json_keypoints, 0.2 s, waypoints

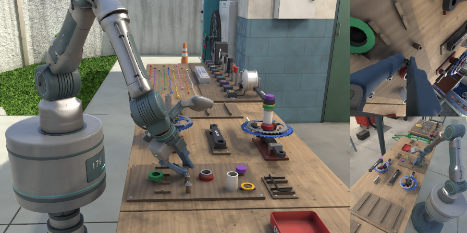R 535 -150 33, 31 48 -82, 44 70 57, 13. Base. Camera 756 -1114 513, -25 92 -32, 97 26 0
{"arm": {"points": [498.7, -207.2, 131.7, 528.1, -161.9, 23.2, 542.8, -138.6, 42.1]}, "base": [0.0, 0.0, 0.000]}

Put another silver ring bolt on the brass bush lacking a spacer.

{"arm": {"points": [498.8, -207.1, 132.9, 529.1, -160.3, 25.6, 542.0, -139.8, 42.2]}}
